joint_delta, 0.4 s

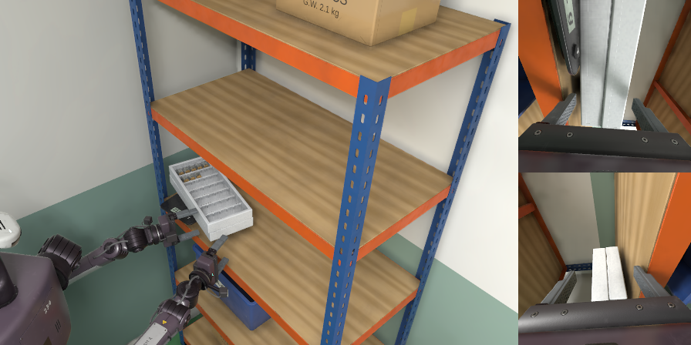R joints 77 -16 -95 60 9 -6 -10, 518 420 1011, 34 94 0, 0 0 -100, 94. L joints -34 8 49 141 -7 -28 -57, 390 534 1010, 83 55 0, 0 0 100, 92. Torso joints 617. Camera 781 -662 2170, -11 79 -60, 99 15 1

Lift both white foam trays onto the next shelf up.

R500499500499500500500500 L514523507476491499512500
